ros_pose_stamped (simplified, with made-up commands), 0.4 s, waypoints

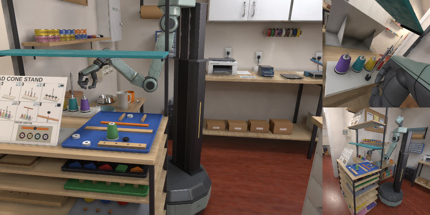R 590 -163 971, 18 10 -98, 98 -5 17, 2, tips 22 39 129, 25 67 131, 8 52 89, -13 49 79. Base. Camera 1096 1293 1327, -57 -76 -31, -80 60 0
pose: {position: {x: 0.5901, y: -0.1625, z: 0.9714}, orientation: {x: 0.718, y: 0.688, z: 0.100, w: 0.024}}
gripper: {position: 0.0019}
thumb: {thumb_x: 0.0222, thumb_y: 0.0388, thumb_z: 0.1287}
index: {index_x: 0.0247, index_y: 0.0672, index_z: 0.1309}
middle: {middle_x: 0.0080, middle_y: 0.0524, middle_z: 0.0891}
ring: {ring_x: -0.0134, ring_y: 0.0485, ring_z: 0.0793}
base: {forward: 0.0000, left: 0.0000, turn_left: 0.000}

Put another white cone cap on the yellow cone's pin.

pose: {position: {x: 0.5333, y: -0.0641, z: 0.9351}, orientation: {x: 0.724, y: 0.684, z: 0.091, w: 0.015}}
gripper: {position: 0.0003}
thumb: {thumb_x: 0.0222, thumb_y: 0.0474, thumb_z: 0.1288}
index: {index_x: 0.0252, index_y: 0.0627, index_z: 0.1309}
middle: {middle_x: 0.0079, middle_y: 0.0528, middle_z: 0.0888}
ring: {ring_x: -0.0134, ring_y: 0.0485, ring_z: 0.0794}
